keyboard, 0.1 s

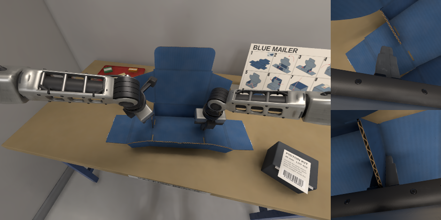R 173 507 344, 1 99 16, 100 0 -6, 3. L -85 403 342, 4 90 44, 64 31 -70, 0. Base. Head 0 49. Camera 523, 0 75 66, 100 0 0

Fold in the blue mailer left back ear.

L> a17 f6 s13 k1 q3 l1
